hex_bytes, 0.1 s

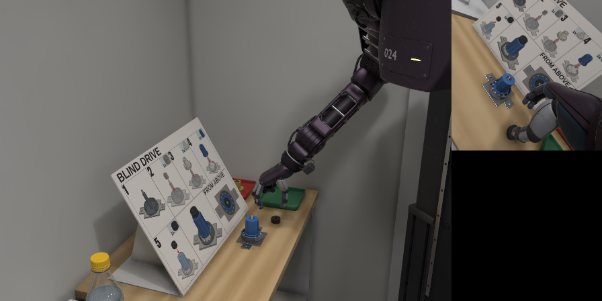R 106 609 1185, 0 100 0, -100 0 9, 43, tips 12 12 105, 20 67 105, 5 67 105, -8 33 54, -18 34 49. Base. Camera 674, -1 36 93, 100 2 0

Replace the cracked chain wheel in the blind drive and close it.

7C67DD8748007FE813789800800800800800800800800800800800800800800800800800800
